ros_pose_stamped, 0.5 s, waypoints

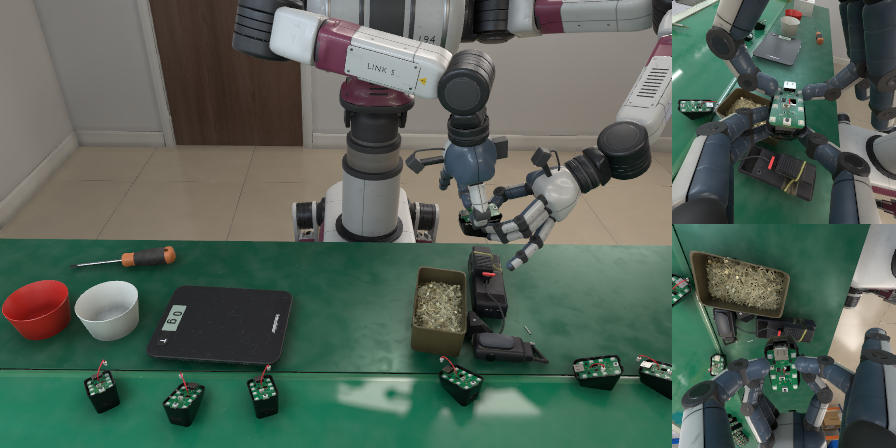R 541 130 184, -6 19 -98, -99 -10 4, 25, tips 0 -24 129, 23 92 138, 0 19 130, -23 91 138. L 537 168 160, 9 -82 -56, -99 -15 7, 29, tips 0 24 144, 23 -23 146, 0 -23 146, -23 -78 145. Camera 1249 -93 655, -82 0 -57, -1 100 1
right_pose: {position: {x: 0.5407, y: 0.1297, z: 0.1843}, orientation: {x: -0.735, y: 0.670, z: 0.089, w: 0.051}}
right_gripper: {position: 0.0246}
right_thumb: {thumb_x: 0.0000, thumb_y: -0.0236, thumb_z: 0.1288}
right_index: {index_x: 0.0230, index_y: 0.0921, index_z: 0.1379}
right_middle: {middle_x: 0.0000, middle_y: 0.0187, middle_z: 0.1299}
right_ring: {ring_x: -0.0230, ring_y: 0.0913, ring_z: 0.1384}
left_pose: {position: {x: 0.5370, y: 0.1682, z: 0.1603}, orientation: {x: 0.682, y: -0.562, z: 0.335, w: 0.327}}
left_gripper: {position: 0.0292}
left_thumb: {thumb_x: 0.0000, thumb_y: 0.0241, thumb_z: 0.1443}
left_index: {index_x: 0.0230, index_y: -0.0231, index_z: 0.1459}
left_middle: {middle_x: 0.0000, middle_y: -0.0228, middle_z: 0.1458}
left_ring: {ring_x: -0.0230, ring_y: -0.0777, ring_z: 0.1449}

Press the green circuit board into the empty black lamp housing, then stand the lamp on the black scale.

right_pose: {position: {x: 0.5398, y: 0.1308, z: 0.1777}, orientation: {x: -0.735, y: 0.670, z: 0.089, w: 0.052}}
right_gripper: {position: 0.0099}
right_thumb: {thumb_x: 0.0000, thumb_y: -0.0212, thumb_z: 0.1280}
right_index: {index_x: 0.0230, index_y: 0.0922, index_z: 0.1377}
right_middle: {middle_x: 0.0000, middle_y: 0.0143, middle_z: 0.1285}
right_ring: {ring_x: -0.0230, ring_y: 0.0913, ring_z: 0.1385}
left_pose: {position: {x: 0.5370, y: 0.1683, z: 0.1606}, orientation: {x: 0.682, y: -0.562, z: 0.335, w: 0.327}}
left_gripper: {position: 0.0149}
left_thumb: {thumb_x: 0.0000, thumb_y: 0.0055, thumb_z: 0.1379}
left_index: {index_x: 0.0230, index_y: -0.0058, index_z: 0.1401}
left_middle: {middle_x: 0.0000, middle_y: -0.0059, middle_z: 0.1408}
left_ring: {ring_x: -0.0230, ring_y: -0.0778, ring_z: 0.1449}
